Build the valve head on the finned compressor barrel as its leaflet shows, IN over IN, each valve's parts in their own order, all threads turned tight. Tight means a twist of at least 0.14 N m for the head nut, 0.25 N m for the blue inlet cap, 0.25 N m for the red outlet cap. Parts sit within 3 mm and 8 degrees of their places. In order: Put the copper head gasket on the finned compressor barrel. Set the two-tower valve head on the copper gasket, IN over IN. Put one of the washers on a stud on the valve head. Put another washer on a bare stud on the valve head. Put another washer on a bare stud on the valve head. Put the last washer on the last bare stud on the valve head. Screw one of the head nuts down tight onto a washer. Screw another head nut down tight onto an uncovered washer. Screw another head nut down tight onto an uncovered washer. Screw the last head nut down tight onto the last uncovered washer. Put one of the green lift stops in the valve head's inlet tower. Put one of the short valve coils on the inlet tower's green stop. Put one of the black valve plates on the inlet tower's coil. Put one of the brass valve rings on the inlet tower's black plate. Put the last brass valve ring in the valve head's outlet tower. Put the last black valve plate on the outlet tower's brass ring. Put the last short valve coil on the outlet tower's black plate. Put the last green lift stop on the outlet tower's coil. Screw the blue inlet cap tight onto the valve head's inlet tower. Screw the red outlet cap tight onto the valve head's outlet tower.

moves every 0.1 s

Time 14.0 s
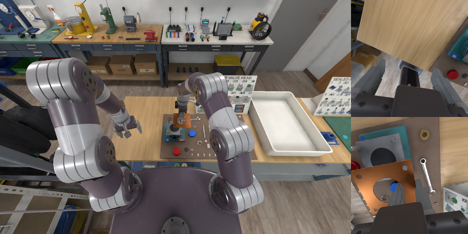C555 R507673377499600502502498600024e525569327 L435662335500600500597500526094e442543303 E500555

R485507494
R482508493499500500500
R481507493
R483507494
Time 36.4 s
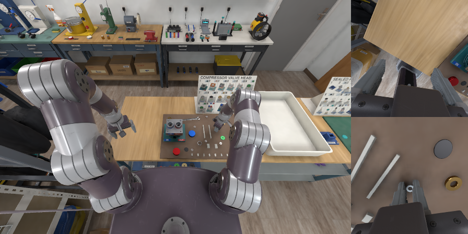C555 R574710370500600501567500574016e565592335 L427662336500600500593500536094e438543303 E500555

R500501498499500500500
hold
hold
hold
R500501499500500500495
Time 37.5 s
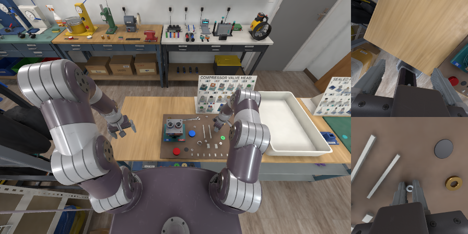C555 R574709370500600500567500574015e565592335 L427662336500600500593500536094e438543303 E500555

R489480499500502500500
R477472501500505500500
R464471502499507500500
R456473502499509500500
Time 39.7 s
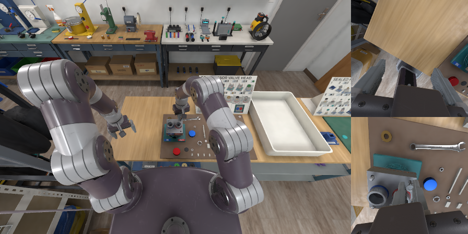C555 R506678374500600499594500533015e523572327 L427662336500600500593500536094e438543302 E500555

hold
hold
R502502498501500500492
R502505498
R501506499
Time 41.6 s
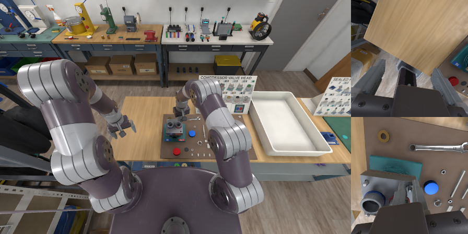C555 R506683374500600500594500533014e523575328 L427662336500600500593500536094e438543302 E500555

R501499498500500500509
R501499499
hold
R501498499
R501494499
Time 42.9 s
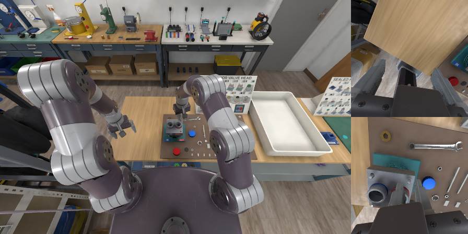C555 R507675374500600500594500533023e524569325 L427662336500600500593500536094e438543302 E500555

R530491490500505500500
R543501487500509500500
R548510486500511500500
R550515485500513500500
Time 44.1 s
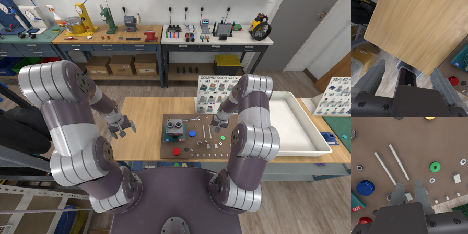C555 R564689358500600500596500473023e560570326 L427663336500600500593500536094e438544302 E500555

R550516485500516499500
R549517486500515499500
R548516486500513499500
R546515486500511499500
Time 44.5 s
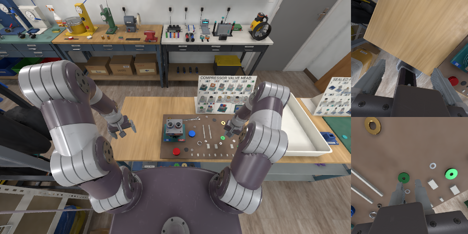C555 R589698351499600500586500449023e576577324 L427662336500600500593500536094e438544302 E500555

R538513489500506499500
R528509492500502499500
R515504495500501499500
hold
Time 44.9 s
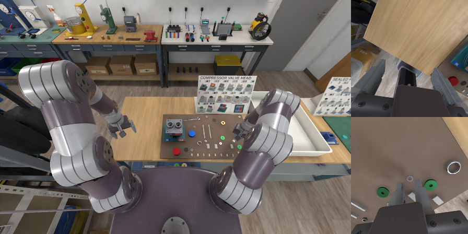C555 R601702348499600500583500444023e584582321 L427662336500600500593500536094e437544302 E500555

R500499499
hold
hold
hold
hold
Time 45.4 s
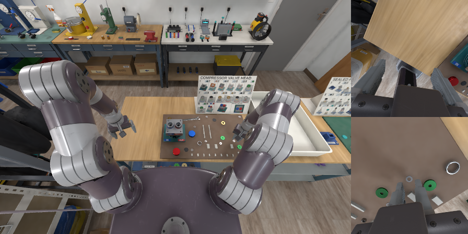C555 R601702348500600500583500444023e584582321 L427662336500600500593500536094e438544302 E500555

R499499500
hold
R499499499
hold
hold
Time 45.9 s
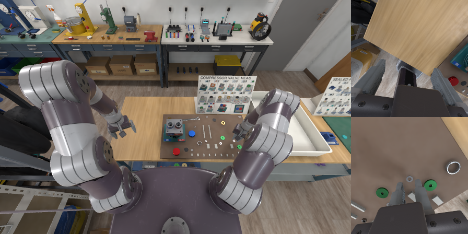C555 R601702348500600500583500444023e584582322 L427662336500600500593500536094e438544302 E500555

R500508500
R501517502
R501517502
R501512500
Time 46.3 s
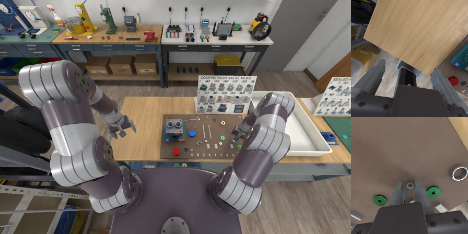C555 R601708348500600500583500444023e585587323 L427662336500600500593500536094e438544302 E500555

R500507499
R499504499
R499502499
hold
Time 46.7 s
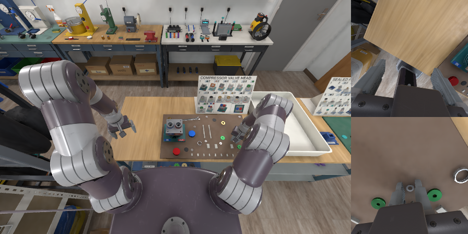C555 R602710349500600500583500444023e586589324 L427662336500600500593500536094e438544303 E500555

hold
R499501499500500500493
hold
hold
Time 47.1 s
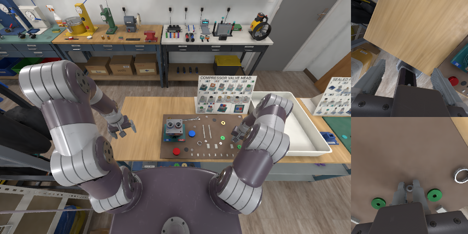C555 R602710349501600500583500444016e586589324 L427663336500600500593500536094e438544303 E500555

hold
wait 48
R499501498500500500495
hold
hold
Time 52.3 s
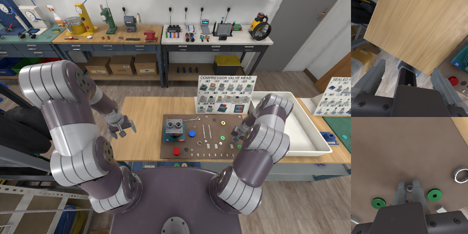C555 R602710349501600501583500444015e586589324 L427662336500600500593500536094e438544303 E500555

hold
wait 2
R492493499
R482485499500498500500
R469480500500494500500
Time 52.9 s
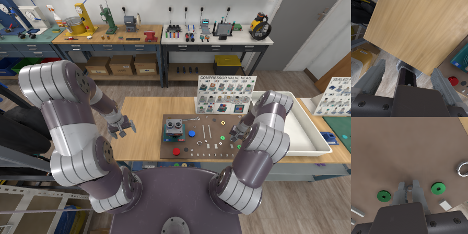C555 R598707349501600501584500445015e582585324 L427662336500600500593500536094e437544302 E500555

R458479501499490501500
R452480502499487501500
R449482501500484501500
R448482501500483501500
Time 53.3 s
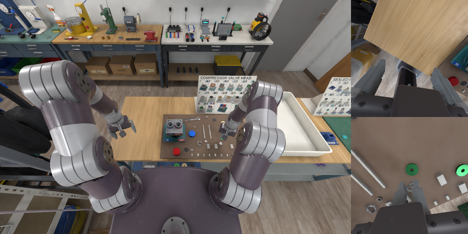C555 R575698350501600501594499465015e569576325 L427663336500600500593500536094e438544302 E500555

R448482502500482501500
R448482501500480501500
R448482501500480501500
R449482502499480501500
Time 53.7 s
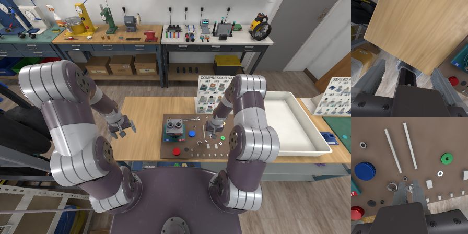C555 R552690351501600501600499493015e552568325 L427663336500600500593500536094e438544302 E500555

R449482502499480501500
R448482502500481501500
R448483502500481501500
R448482502500482501500
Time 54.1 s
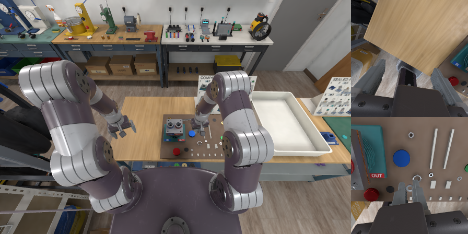C555 R530682352501600501597499522015e537563322 L427663336500600500593500536094e438544302 E500555

R449483501499485501500
R451485502499487501500
R455488502500489501500
R466496501500494501500
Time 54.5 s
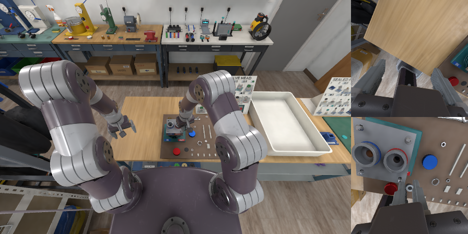C555 R511677353501600501592499539015e524561318 L427663336500600500593500536094e438544302 E500555

R479502500
R490502500
hold
R501500499
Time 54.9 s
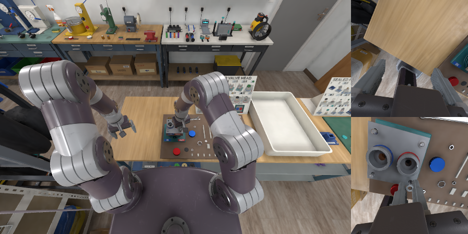C555 R505678353500600500592499540015e521562318 L427663336500600500593500536094e438544302 E500555

hold
hold
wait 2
R502499499
hold
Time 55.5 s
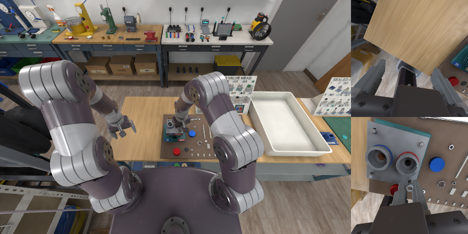C555 R505678353500600500592500540015e521562318 L427663336500600500593500536094e438544302 E500555

hold
hold
R501503500500500501492
R502506500
R501506500
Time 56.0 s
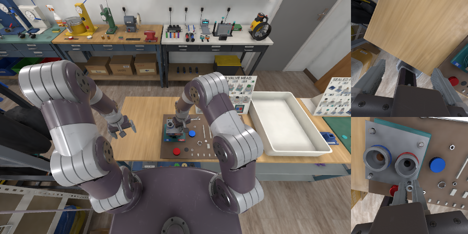C555 R506680353500600500592500540014e521563319 L427663336500600500593500536094e438544303 E500555

R501504499
R501504499
R501504499
R501503499
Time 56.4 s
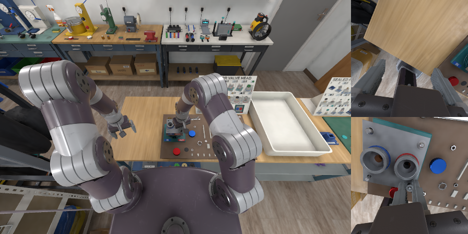C555 R506681354500600500592500540015e521565320 L427663336500600500593500536094e438544303 E500555

hold
hold
hold
R501501499
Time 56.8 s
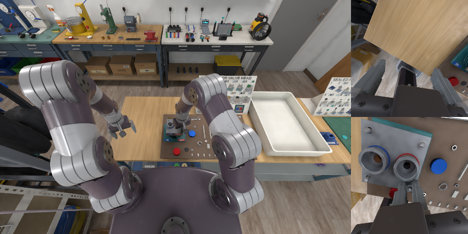C555 R506682353500600500592500540015e521565320 L427663336500600500593500536094e438544303 E500555

R501502499
R501503500
R501502500
hold
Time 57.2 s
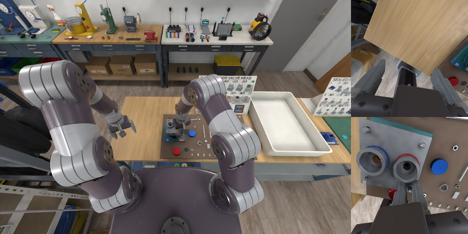C555 R506683353500600500592500540015e521566321 L427663336500600500593500536094e438544303 E500555

hold
R501500499500499500510
R501500499500499500508
hold
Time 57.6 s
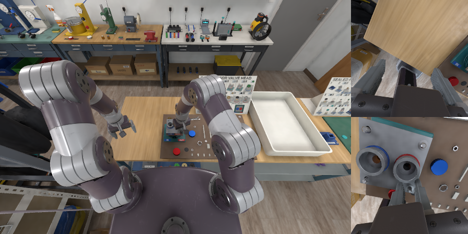C555 R506684353500600500591500540023e521566321 L427663336500600500593500536094e438544303 E500555

hold
R501498499
R501495499
R500492499
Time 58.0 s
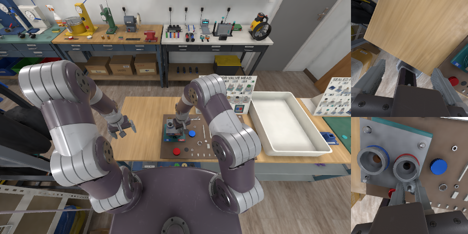C555 R506683353500600500591500540023e521566320 L427663336500600500593500536094e438544302 E500555

R500485499
R501480499
R501486499
hold
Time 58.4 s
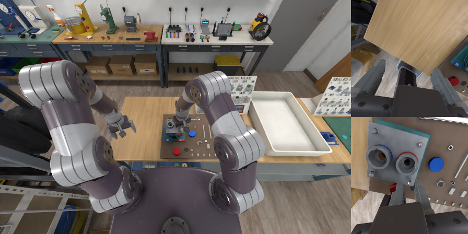C555 R506677354500600500591500540023e522561318 L427663336500600500593500536094e438544303 E500555

R501499499
hold
R502499499500501500503
R510498497500502500500
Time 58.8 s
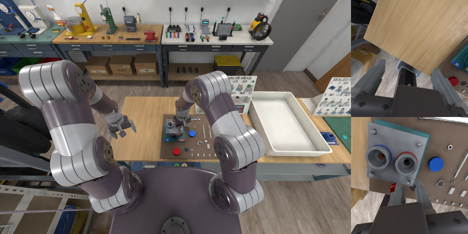C555 R506677353500600500592500539026e522561317 L427663336500600500593500536094e438544302 E500555

R521497495500504500500
R533503494500511500500
R542511493500518500500
R546516493500524500500
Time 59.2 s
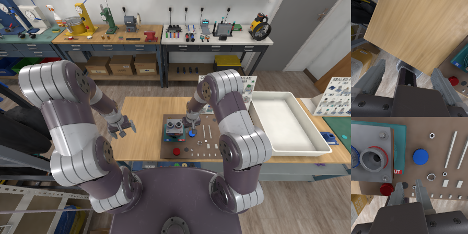C555 R522680351499600500598501520026e530560319 L427663336500600500593500536094e438544303 E500555

R546518492500529499500
R546518492500531499500
R546518492500532499500
R546518492500533499500
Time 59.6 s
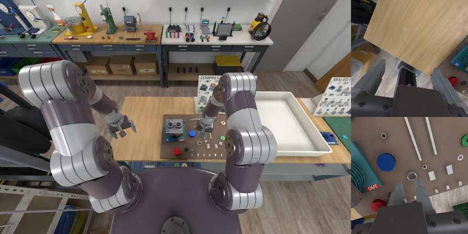C555 R542688348499600500596501473026e542565323 L427663336500600500593500536094e438544302 E500555

R546518492501533499500
R547518492501532499500
R546518492500530499500
R545518492500527499500
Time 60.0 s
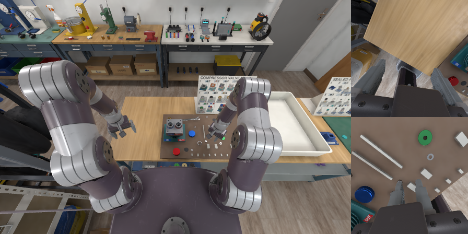C555 R560695345499600500577501436026e557571325 L427663336500600500593500536094e438544302 E500555

R544517493500522499500e534516505 Le500500500
R536514494500514499500
R527511495500507499500
R515505497
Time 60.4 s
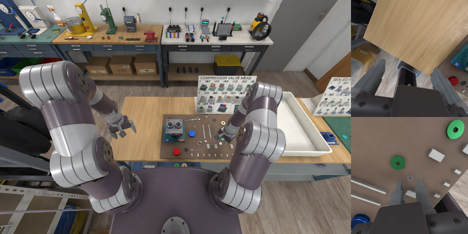C555 R575702343499600500560500420026e570577326 L427663336500600500593500536094e438544302 E500555

R504501499501501499500
R500499499
hold
R500500500
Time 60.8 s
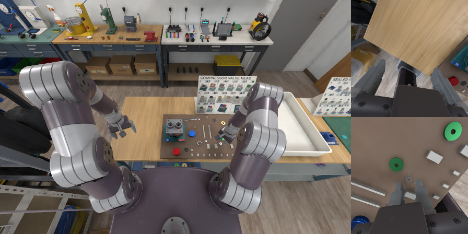C555 R577703343500600501559501419026e571577325 L427663336500600500593500536094e438544302 E500555

R501508501
R501515502499500499500
R501515501
R500511500
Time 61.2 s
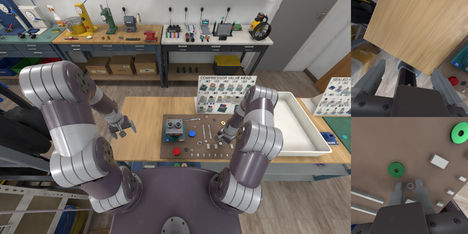C555 R577708344501600499559499419026e571583328 L427663336500600500593500536094e438544302 E500555

R500507499
R500505499
hold
hold
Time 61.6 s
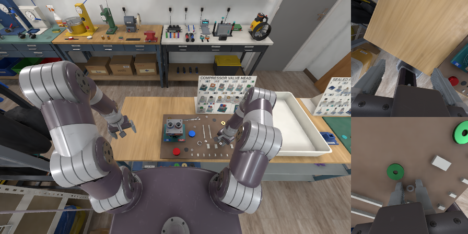C555 R577710344501600500559499419026e571585329 L427663336500600500593500536094e438544303 E500555

hold
R500499499
hold
hold
R500500499
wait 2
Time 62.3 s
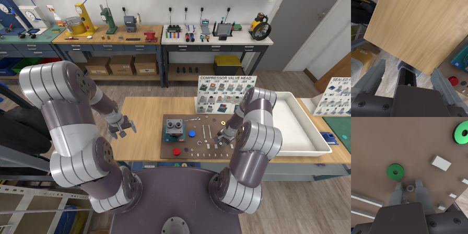C555 R577710344501600500559499419026e571585328 L427663336500600500593500536094e438544302 E500555

R499500499500500500490
hold
R500500499
hold
